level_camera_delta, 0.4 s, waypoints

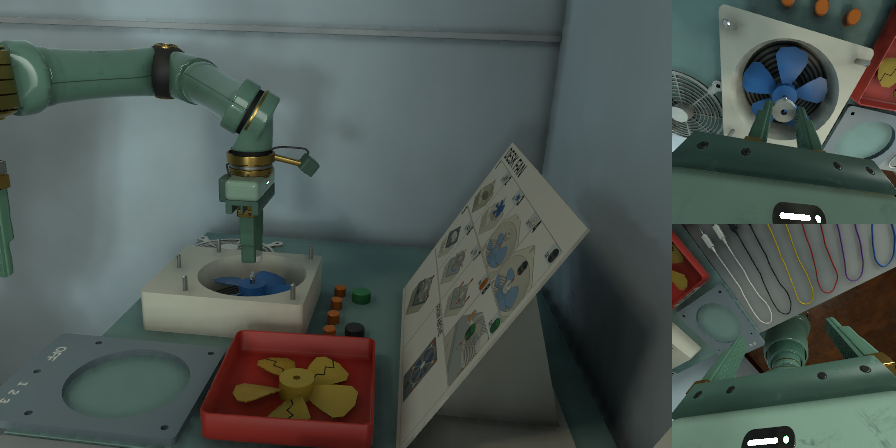R -293 191 401, 0 100 0, -37 0 -93, 110. L -117 327 852, 0 100 0, -12 0 -99, 31. Base. Camera 1205, 1 31 95, 100 -3 0

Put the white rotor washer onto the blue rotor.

L501534500500500500490 B500500500
